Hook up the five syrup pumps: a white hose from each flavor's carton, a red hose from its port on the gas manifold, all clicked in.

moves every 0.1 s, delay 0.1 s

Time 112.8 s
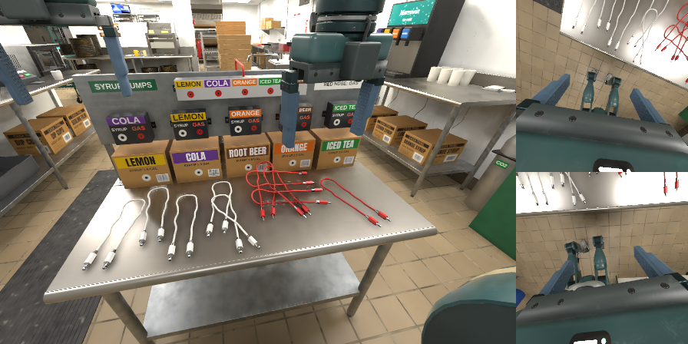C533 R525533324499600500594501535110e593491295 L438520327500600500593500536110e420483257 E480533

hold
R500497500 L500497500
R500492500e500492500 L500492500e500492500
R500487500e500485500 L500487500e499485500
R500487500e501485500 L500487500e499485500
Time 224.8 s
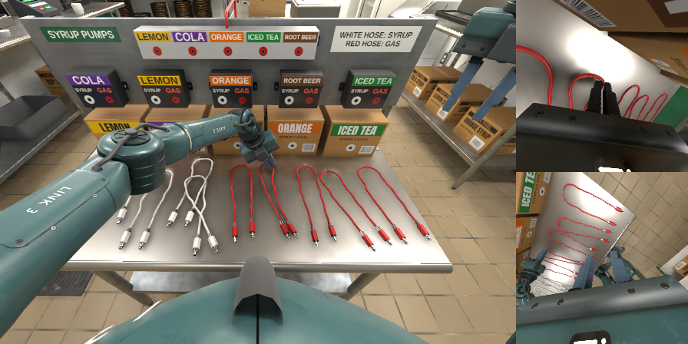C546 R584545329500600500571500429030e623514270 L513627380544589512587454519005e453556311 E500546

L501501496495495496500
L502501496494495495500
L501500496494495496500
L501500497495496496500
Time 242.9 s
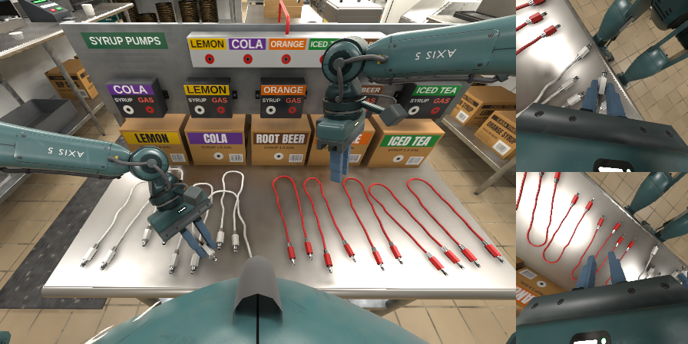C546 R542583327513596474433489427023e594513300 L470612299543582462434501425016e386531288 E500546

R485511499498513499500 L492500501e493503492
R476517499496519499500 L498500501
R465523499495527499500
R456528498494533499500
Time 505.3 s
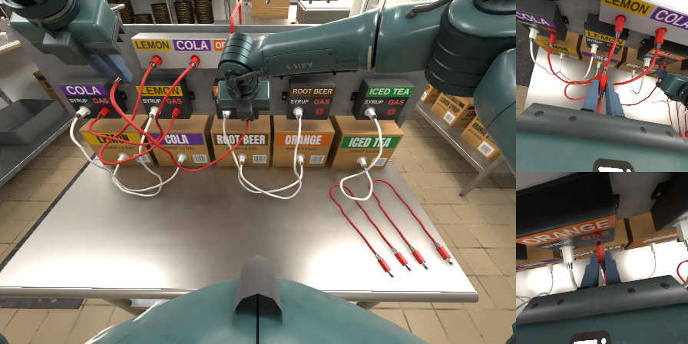C546 R493576378500583555600500500013e557515310 L438541350500585552600500500014e382507273 E500546

hold
hold
R500500507502500500500
R500499509
R500499513
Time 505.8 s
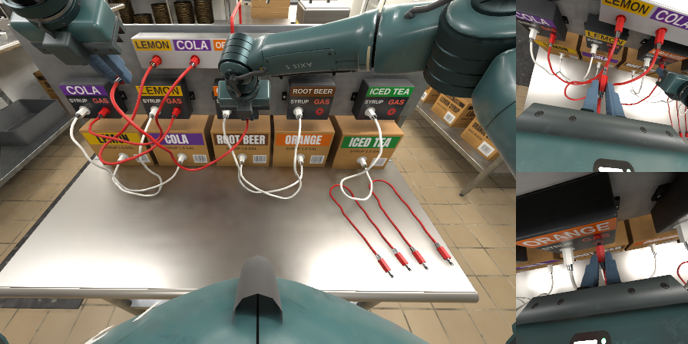C546 R493576378501583556600500500013e556515310 L438541350500585552600500500014e382507273 E500546

R500499516503500501500
R501499518
R501499520504499502500
R501499520505499508500
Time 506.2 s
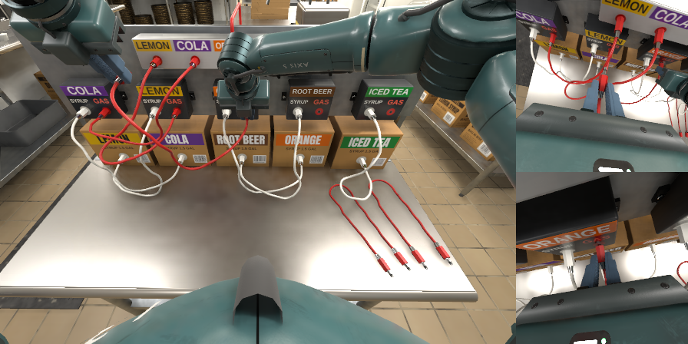C546 R493576380501584555600500499013e555516312 L438540350500585552600500500014e382507274 E500546

R501499518505500516500
R501499516504500519500
R500499516504501517500
R501499516504501504500
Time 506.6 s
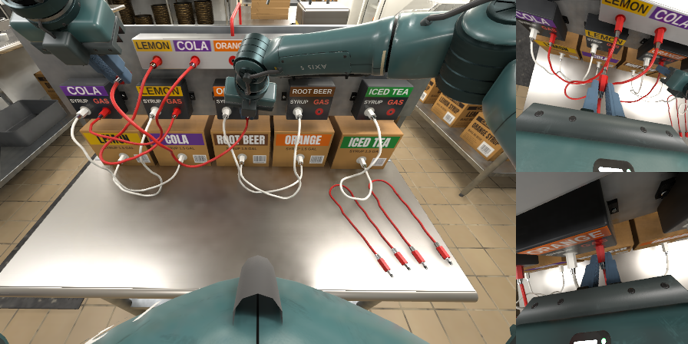C546 R493576381484582555598520500013e565518312 L438541350500585552600500500014e382507274 E500546

R501499516504500491500
R501499517504500484500
R501498517504500483500
R500498516504500490500
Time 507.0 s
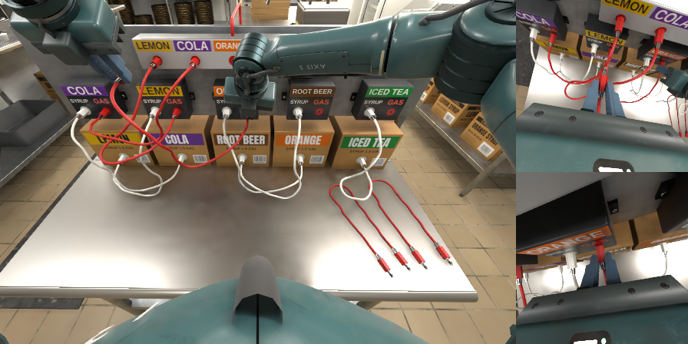C546 R493577381495583555600506500013e557516312 L438541350500585552600500500014e382507274 E500546

hold
hold
R500499516505500508500
R500499515505500516500
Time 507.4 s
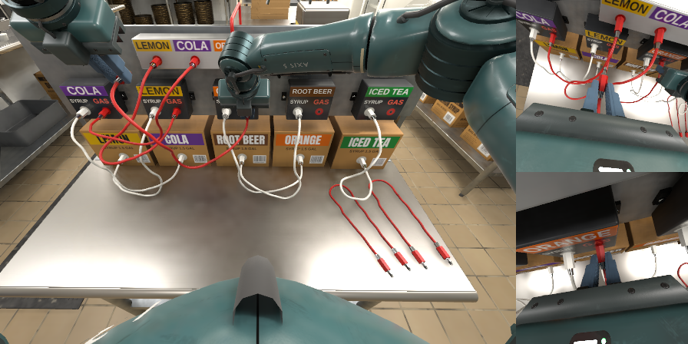C546 R493577381500583555600501499013e557516312 L438541350500585552600500500014e382507274 E500546

R500499515504500520500e528504500
R501499515504500518500
R501499515504501504500
R501499515504501490500
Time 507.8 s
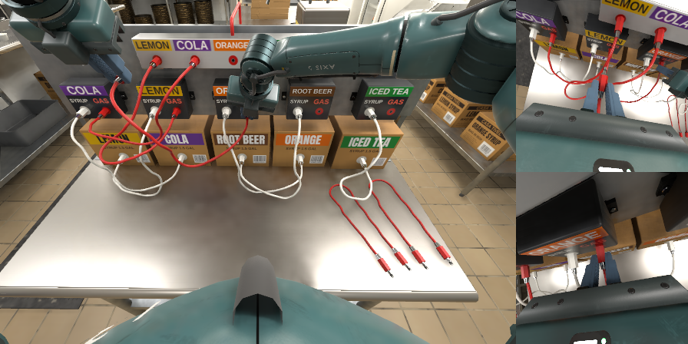C546 R493576381480581556597524500013e565517311 L438540350500585552600500500014e382507274 E500546

R501499515504501483500
R501499514504500483500
R501499509503500490500
R501500504502500497500
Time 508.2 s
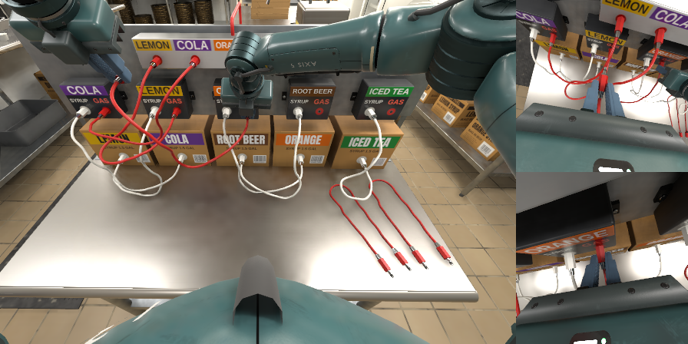C546 R494576380500583555600501499013e556515311 L438540350500585552600500500014e383507273 E500546

R500500501
R500500499501500500500
hold
R500500499
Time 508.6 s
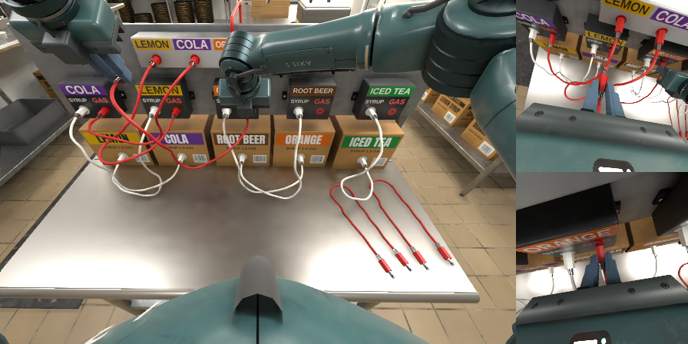C546 R494576380500583556600500499013e556515310 L438541350500586552600500500014e383507273 E500546

hold
hold
R500500499500500500518
hold
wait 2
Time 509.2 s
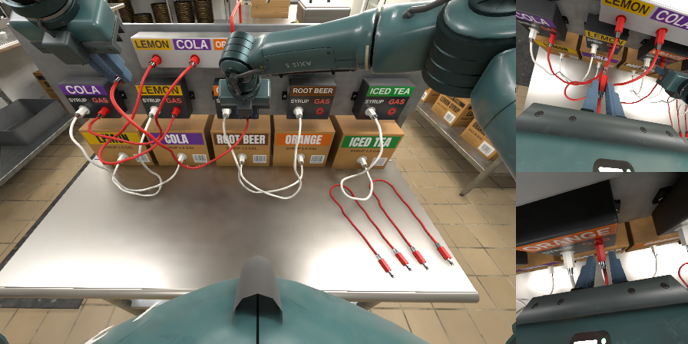C546 R494576379500583556600500499031e556515310 L438541350500586552600500500014e383507273 E500546

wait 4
R500497497 L504499501
R500491494 L510498502
R503483488 L521497504
R508475481499501500500 L533495506
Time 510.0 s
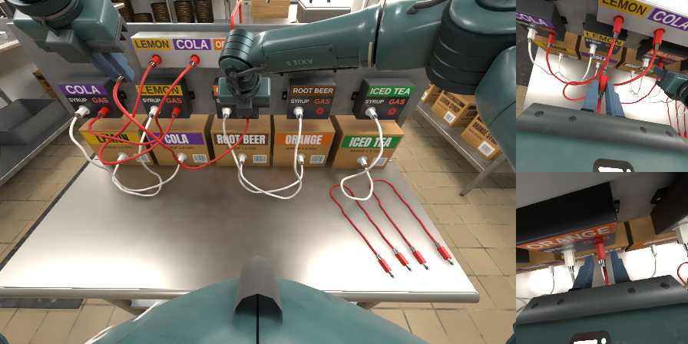C546 R494574377500583556600500499031e558512309 L441540351500586552600500500014e386505275 E500546

R520474476497504500500 L537495507
R536480475494509500500 L531496505
R549486475491512500500 L524497504
R556488475489513501500 L518497503
